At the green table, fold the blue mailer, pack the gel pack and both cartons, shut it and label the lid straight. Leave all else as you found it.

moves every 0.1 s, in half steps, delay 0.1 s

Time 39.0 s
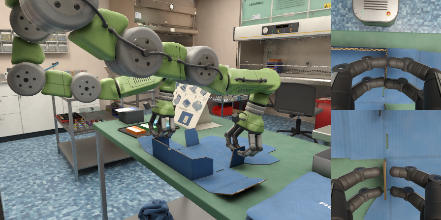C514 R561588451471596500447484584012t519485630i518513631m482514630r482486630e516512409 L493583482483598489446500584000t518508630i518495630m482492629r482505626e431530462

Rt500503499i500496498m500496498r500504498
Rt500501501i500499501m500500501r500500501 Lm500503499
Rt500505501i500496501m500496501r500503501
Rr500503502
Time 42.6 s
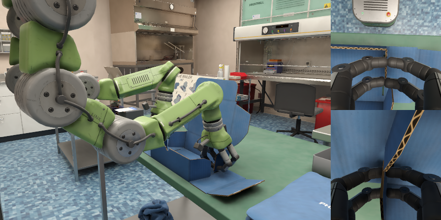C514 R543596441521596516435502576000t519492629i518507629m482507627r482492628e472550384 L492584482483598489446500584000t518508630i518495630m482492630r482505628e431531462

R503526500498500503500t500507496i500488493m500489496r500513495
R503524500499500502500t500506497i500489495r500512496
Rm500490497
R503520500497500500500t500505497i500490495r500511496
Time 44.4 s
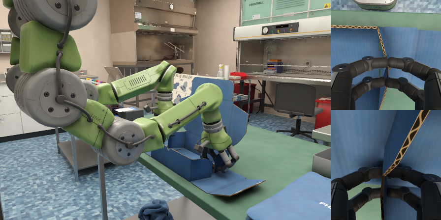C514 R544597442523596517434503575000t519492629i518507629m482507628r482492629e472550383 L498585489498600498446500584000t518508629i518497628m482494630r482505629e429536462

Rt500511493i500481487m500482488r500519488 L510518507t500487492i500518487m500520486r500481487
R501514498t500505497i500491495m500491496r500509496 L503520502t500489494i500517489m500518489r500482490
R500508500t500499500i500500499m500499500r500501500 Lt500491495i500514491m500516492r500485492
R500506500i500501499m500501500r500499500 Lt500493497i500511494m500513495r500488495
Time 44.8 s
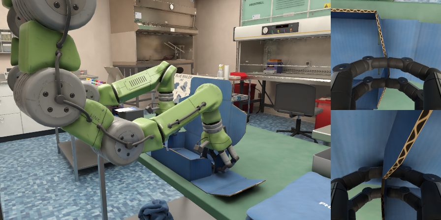C514 R544597441523596517434503575000t519492629i518507630m482507628r482492629e472550383 L500585491501600500446500584000t518507629i518497629m482494628r482505628e430538463

Rt500501499i500499499m500499500r500501500 L500518500t500496498i500507497m500509497r500492498
R492504494493506510500t500500499i500499499m500501500r500501500
R478502486487512520500t500498499i500501500m500502500r500498500 Lt500495498i500508496m500510496r500490497
R470500480485516526500t500491500i500510500m500509501r500491500 Lt500494498i500509496m500511496
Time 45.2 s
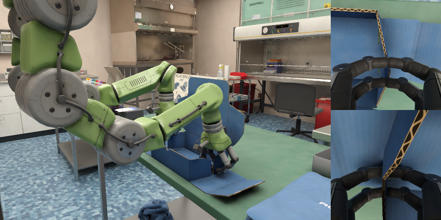C514 R542597440519597513436502577001t519491629i518508630m482508629r482491629e472550383 L501585491501600501446500584000t519508629i518497629m482494629r482505628e430538463

R467498480482518527500t500492501i500511500r500491501
R471500488486514522500t500500501i500502500m500501501r500499501 Li500508496
R477504500491510516500t499503501i500500501m500501501r500500501 Lt500494497
R486506505t499507501i500496501m500496501r500504501
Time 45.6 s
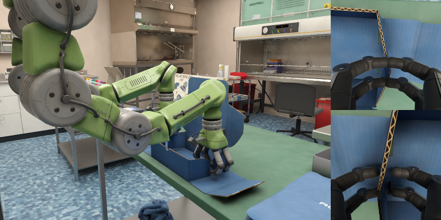C514 R535597437502600502445500584014t519485630i518515630m482514630r482485630e475547386 L501585491501600501446500584000t519508630i518497629m482495629r482506629e430538463

R496506502498502503500t500505500i500496500m500496501r500504500
Rt500504500i500495500r500505500
Rt500503500i500495500m500495500r500505500
R499502504t500503500i500495500m500495500r500505500 Lt500497499i500505499m500506498r500493499
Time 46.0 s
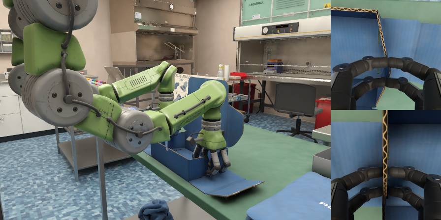C514 R534598437500600500447500585004t518491631i518511631m482510631r482489630e476546387 L501585491501600501446500584000t519508630i518497629m482495630r482506629e430538463

R494504511t500504500i500495500m500495500r500505500
R491506516t500500499i500498499m500498499r500502499 Lt500496498i500505498m500507497
R490508517t500505495i500490493m500491493r500510493 Li500506498m500508497r500492498
R492512511t500510491i500483487m500483487r500517487 Lt500495497i500506497m500509496r500491497
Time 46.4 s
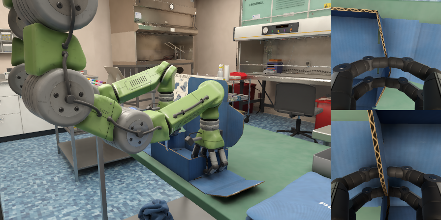C514 R533599439500600500446500584000t518492631i518508631m482507631r482491631e476546388 L501585491501600501446500584000t519508630i518497629m482494630r482506629e430538463

R496516505t500513490i500480485m500480484r500521484 Lt500494497i500507497m500510496r500490497
R498520503i500481486m500480486r500522485 Lt500495498i500506498m500508497r500492498
R496524502t500513491 Lt500496498i500504498m500507497r500493498
R497522500i500480486 L498516499
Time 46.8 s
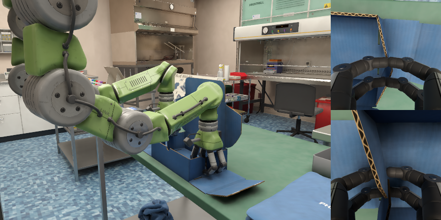C514 R532600440501600501447500585000t518492630i518508630m482507630r482490630e476547389 L500585491501600501446500584000t519508630i518497629m482495630r482506629e430538463

R497522500i500480485 Lt500496498
hold
hold
L506514489499502502500
L511512478499504502500
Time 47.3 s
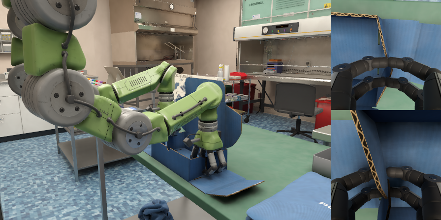C514 R532600440501600501447500585000t518492629i518508630m482507630r482490630e476547388 L500585491501600501446500584000t519508630i518497629m482494630r482506629e430538463

L514504475498506503500
L511492478i500504499
L501468498t500501499i500498500m500501498r500499499
L486448522498502499500t500508500i500487501m500490499r500511500
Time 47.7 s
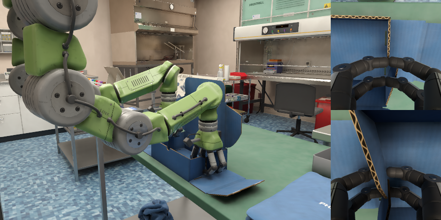C514 R532600440501600501447500585000t518492629i518508630m482507630r482490629e476547388 L502584487500600500448500586000t519510631i518497630m482494631r482506630e432537462

L468462553495500496500t500515501i500480501m500483499r500518500
L451486579489500494500t500514502i500482501m500483500r500517501e477488528
R494522498500500500500 L446502589486500495500e475492534
R494522498501500498500 L447508591489500494500e481494536
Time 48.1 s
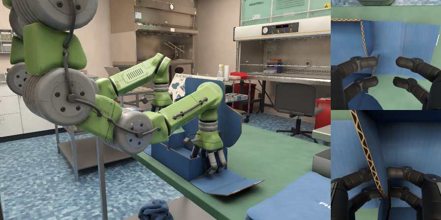C514 R533600441501600501447500585000t518492629i518508630m482507630r482490629e476547388 L495577499504600495449506586029t518523632i518478631m482478630r482522631e429534465

R492520497501502496500 L451526583491500496500e482504531
R492520494502502494500 L456544572494500495500t500500498
R492520494504502495500 L467568555497500498500t500499498
R489520494504502495500 L477580538
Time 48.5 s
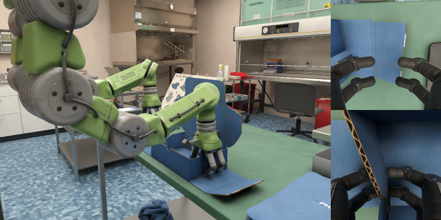C514 R533600441506600504448500585000t518492629i518508629m482507630r482490630e473548387 L485584516507599488449514585033t518525631i518476631m482475631r482524631e425534472

L488554519
L496520505
R492520494
hold
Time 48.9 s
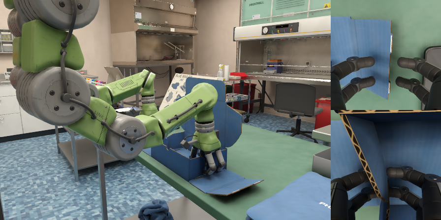C514 R532600441508600505448500586000t518492629i518508629m482507630r482490630e472549385 L483594520507599488449514585033t518524630i518476631m482475631r482524631e424539474

hold
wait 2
L500500497
hold
hold
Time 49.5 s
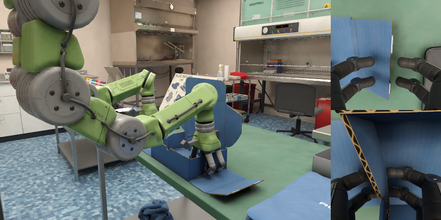C514 R532600441508600505449500586000t518492629i518508629m482507630r482490630e472549385 L483594519507599488449514585033t518524630i518476631m482475631r482524631e424539473

hold
L501508496488500493500
L502518491476500485500
L503522490472498481500
L504518488472498481500
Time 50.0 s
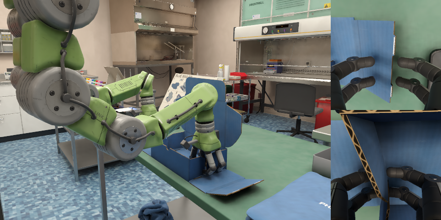C514 R532600441508600505449500586000t518492629i518508629m482507630r482490630e472549385 L483595519510598482450520584033t518524630i518476631m482475631r482524631e423540475

L510504480473500482500
L516490472476500485500t500497500i500503500m500503500r500497499
L512478477476500485500t500495500i500505500m500505500r500494499
L506474489472500484500i500505500m500505500
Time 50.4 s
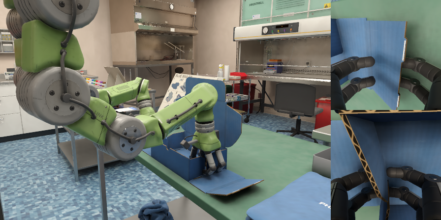C514 R532600441508600505449500586000t518492629i518508629m482507630r482490630e472549385 L486597514524589461454545576031t518524630i518476631m482476631r482524631e423541478

L501476498470500483500i500505500m500505500r500495500
L500482500473500482500t500498500i500505500m500505500r500495500
Re494504495 L500488497484500488500t500498500i500505500m500505500r500501500e498526513
L500490497t500497500i500505500m500505500r500501500e499518504
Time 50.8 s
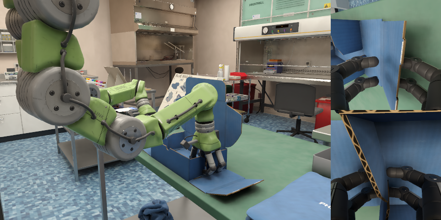C514 R532600441508600505449500586000t518492629i518508629m482507630r482490630e472549385 L487592512533576445460565565021t518519630i518482631m482482631r482518631e422541483

Lt500496500i500505500m500505500e502504501
L500496497t500501500i500505500m500505500
L500498497502500501500i500505500m500505500
L500500500503500502500i500505500m500505500
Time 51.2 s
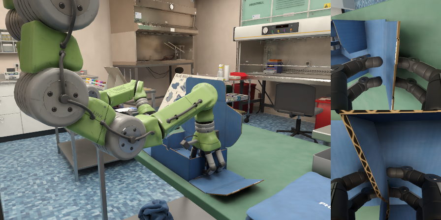C514 R532600441508600505448500586000t518492629i518508629m482507630r482490630e472548385 L487590512535574443462567564013t518517631i518488631m482488631r482519631e422543484

Li500505500m500505500
Li500505500m500505500
Lt500495499i500504498m500504498r500495498
Lt500488495i500511492m500511492r500486493
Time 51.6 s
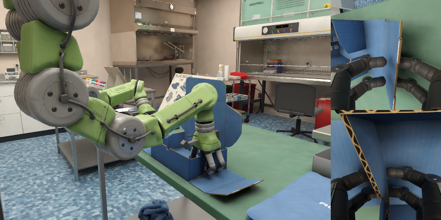C514 R532600441508600505448500586000t518492629i518508629m482507630r482490630e472548385 L487590512534575444461566565009t518519631i518494631m482494631r482519631e422543483

Lt500484492i500517487m500517487r500478488
Lt500487492i500516488m500516488r500481489
Lt500489493r500483490
hold
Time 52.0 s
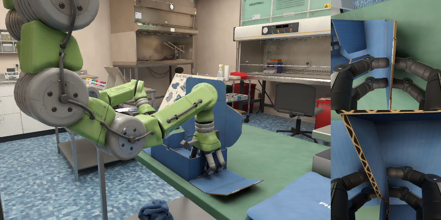C514 R532600441508600505448500586000t518492629i518508629m482507630r482490630e472548385 L487590512534575444461566564000t519512629i518498628m482498628r482513628e422543483

Li500517487r500484490
L500498500503500502500
L502494494513500510500
L507488488525500516500
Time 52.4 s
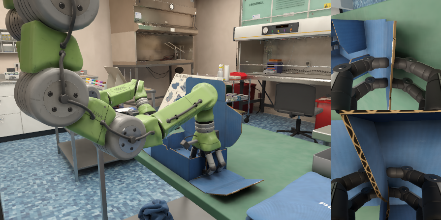C514 R532600441508600505448500586000t518492629i518508629m482507630r482490630e472548385 L487590512533576445460564565000t519512629i518497628m482497628r482512628e422543483

L509486484533500520500
L510486483534500521500
L510488483534500521500
L510488483533500522500
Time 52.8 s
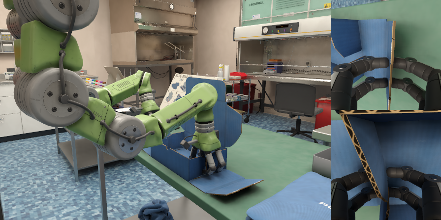C514 R532600441508600505448500586000t518492629i518508629m482507630r482490630e472548385 L489588509524589462454545576000t519512629i518498628m482498628r482513628e423543476

L510490483532500521500
L512492481533500520500
L512494481533500520500
L513494480532500521500
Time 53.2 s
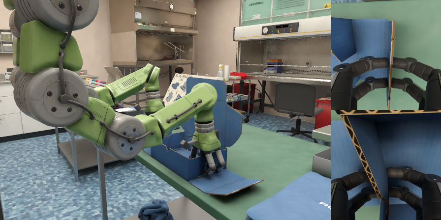C514 R532600441508600505449500586000t518492629i518508629m482507629r482490630e472548385 L490587506508599488449514585000t519512629i518498628m482498628r482513628e425542470

L513494480533500522500
L513492480534500521500
L514478475531500518500
L517460470525500516500
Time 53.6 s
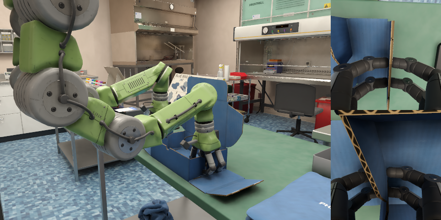C514 R532600441509599505449500586000t518492629i518508629m482507629r482490630e472548385 L492585503493599513449485584000t519512629i518498628m482498628r482513628e428540464

L522448464516500512500
L528442456508500506500
Re498508499 L533448445e525454486
Re498510499 L538458439496500499500e524450485
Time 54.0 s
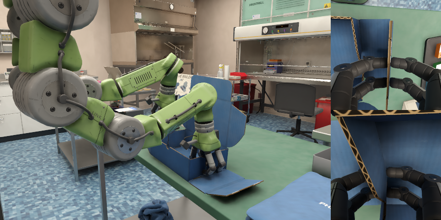C514 R532600440508599505449500586000t518492629i518508629m482506628r482490630e471549385 L497574496486596524450472582000t519512629i518498628m482498628r482513628e433533460

Ri500481488r500522486e498508499 L538472439494500498500e522460487
L533488445494500498500e521482488
L506498485488500493500e498502503
L478502533480500487500e470512523
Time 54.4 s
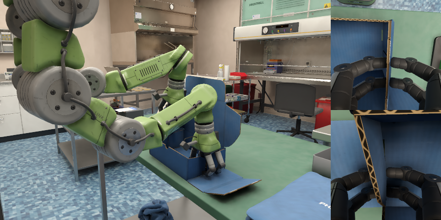C514 R532601440508600505449500586000t518492629i518507628m482505628r482490630e471550385 L504569484487597521450475583000t519513629i518498629m482498628r482513628e438526457

L461506558475500484500
Rm500481486r500521486 L459512564473500482500
L463520560472500484500
L466524552474500485500t500491495i500513489m500513490r500486492
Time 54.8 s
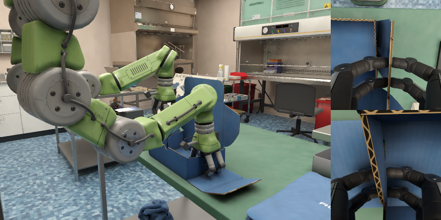C514 R532601440508600505449500586000t518493629i518507629m482505629r482490630e472550385 L497571495498600503448496586000t519512629i518498628m482498628r482513629e431529463

L478518533483500490500t500497498i500506496m500505496r500494497
L490508513t500501500i500500501m500500501r500500501
Li500499500m500499500r500501500
Lt500502500i500498500m500498500r500502500
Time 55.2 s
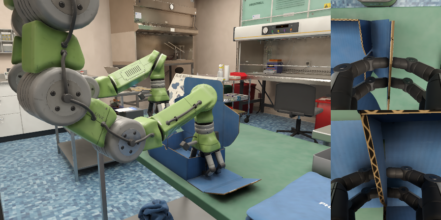C514 R532601440508600505449500586000t518493629i518507629m482505629r482490630e472550385 L494574501505600493449509585000t519514629i518498629m482498629r482513629e427533467

Lt500502499i500497499m500497499r500502499
Lt500505500i500493500m500493500r500505500
Ri500481489m500481485 Lt500506500i500487501m500487501r500508501
Lt500503501i500488502m500488502
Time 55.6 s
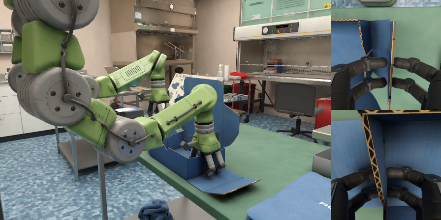C514 R532601440508600505449500586000t518493629i518507629m482505629r482490630e472550385 L494574501504600493448508585009t519518629i518493628m482492628r482517629e428533467

Lt500500501r500504501
L500496500i500495501m500496501
L495476506497500498500t500505501i500492501m500492501r500506501
L488454516492500494500t500511501i500487500m500487500r500512503
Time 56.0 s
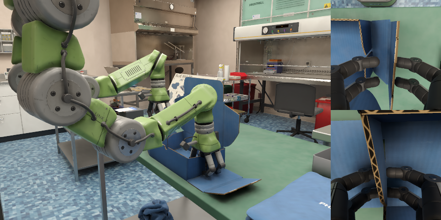C514 R532601440508600505449500586000t518492629i518507629m482505628r482490630e472550385 L494573501504600493449509585021t519519630i518482630m482482630r482523630e428532467

Re498506499 L476458535484500491500t500514503i500485503m500485503r500514508e489462522
L466480552480500487500i500489503m500489503r500509505e488472533
Ri500482490m500480484 L459502564476500485500m500494503r500503501e486490542
L457514568475500484500r500499497
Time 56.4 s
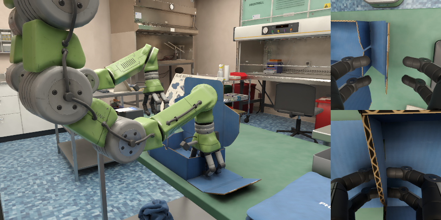C514 R532601440508600505449500586000t518492629i518507629m482505628r482490630e472550385 L489567509512597481450523583051t519534633i518467633m482467633r482536636e426526472

L471510546483500490500
L488504516r500499499
hold
hold
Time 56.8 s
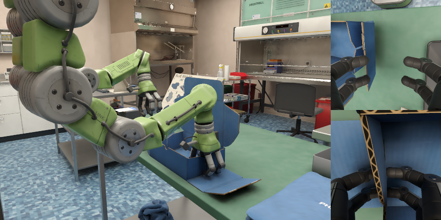C514 R532601440508600505449500586000t518492629i518507629m482505628r482490630e472550385 L484569517518594470452535580052t519534634i518466634m482466634r482535634e424526478

L495530504488500493500
L490562510475500484500
L492574507472498481500
L499564494475498484500
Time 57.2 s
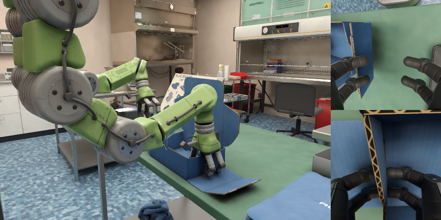C514 R532601440508600505449500586000t518492629i518507629m482505628r482490630e472550385 L483577518524588460454547576052t519534634i518466634m482466634r482534634e423530481

Rm500480483 L510544473480500487500
L520522457486500489500
L523512450487500490500
L523510450487500490500e496530482
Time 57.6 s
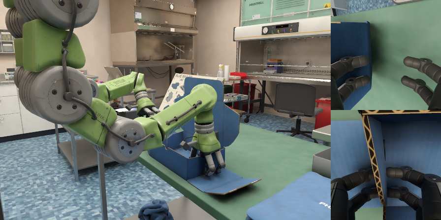C514 R532601440508600505449500586000t518492629i518507629m482505628r482490630e472550385 L486585511532579448459561568052t519534634i518466634m482466634r482534634e422536482

Re497498498 L523510450486500492500
Ri500481487m500482488 L518508449488500493500
L513502450
L505500446
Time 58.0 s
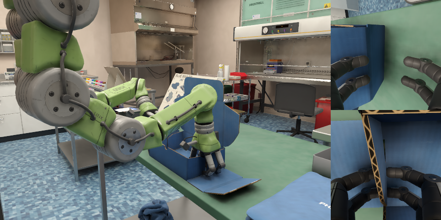C514 R532601440508600505449500586000t518492629i518507629m482505628r482490630e472549385 L490586501536572441462569562052t519534634i518466634m482466634r482534634e421545478

L503490445503500502500
L502484447506500505500m500499500
L505482446516500509500
L509484444522500514500
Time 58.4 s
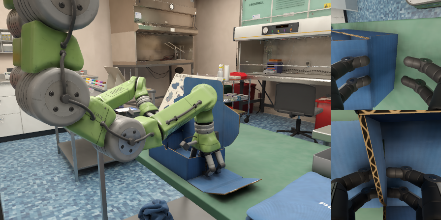C514 R532601440508600505449500586000t518492629i518507629m482505629r482490630e471549385 L491584490534575444461566564049t519534634i518469632m482469632r482534634e418550471

L517494443527502518500i500494503m500493503
L523506450530502520500i500494503m500493503
L517506470520500513500i500496502
Lm500499500
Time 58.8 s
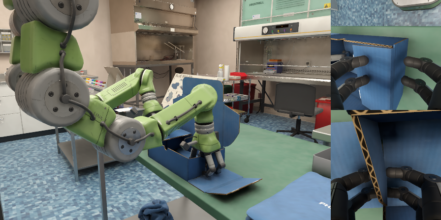C514 R532601440508600505448500586000t518492629i518507629m482505629r482490630e472549385 L494583480524588460454547576053t519535634i518465634m482464634r482534634e418550464

L499502502502500501500m500501499
Lm500502499
Lm500502500
L500502500502500501500i500501500
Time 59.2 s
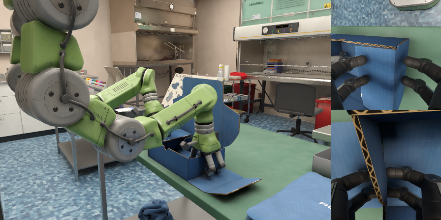C514 R532601440508600505448500586000t518492629i518507629m482505629r482490630e472549385 L494583480523589461454545576055t519534634i518463635m482464634r482534634e418550463

L499508494511498506500i500502500m500502500
L500516490520498513500
L500520490525498516500i500502500
L499520492527498518500t500498498r500497497
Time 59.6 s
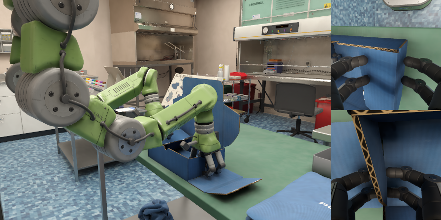C514 R532601440508600505448500586000t518492629i518507629m482505629r482490630e472549385 L494586479518594470451535580054t519534634i518464634m482466633r482534634e418550461

L499522494527498518500t500498500i500504499m500503499r500497499
L500522497527500518500t500496500i500507498m500507498r500494499
L498524499525500516500
L497526500524500515500i500504500m500504500r500495500
